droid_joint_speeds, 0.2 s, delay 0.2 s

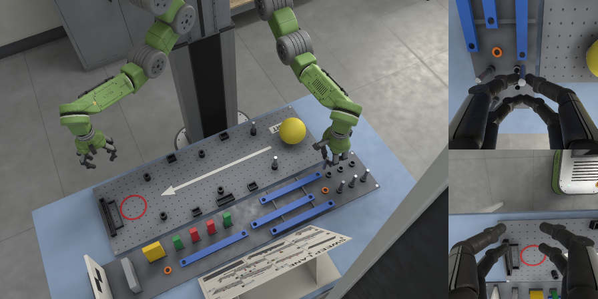R joints 62 -29 81 52 132 131 -20, 259 -533 140, 0 0 -100, 0 100 0, 49, tips 18 -32 147, 18 32 147, -18 32 147, -18 -32 147. L joints -1 15 40 45 138 122 138, 592 188 104, 1 0 -100, -100 3 -1, 5, tips 18 9 146, 18 -12 146, -18 -4 145, -18 5 145. Torso joints 802. Base. Camera 1099 -386 1325, -49 18 -85, 42 91 -5

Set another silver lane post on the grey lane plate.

[-0.01, 0.01, 0.00, 0.00, 0.00, 0.00, 0.01, 0.61, 0.000, 0.000, 0.000, 0.000, 0.000, 0.000, 0.000, 0.000, 0.000, 0.000, 0.000, 0.000, -0.48, -0.72, 0.43, 0.49, -0.23, 0.33, -0.19, 1.00, 0.000, 0.000, 0.000, 0.000, 0.000, 0.000, 0.000, 0.000, 0.000, 0.000, 0.000, 0.000, 0.000, 0.000, 0.000, 0.00]
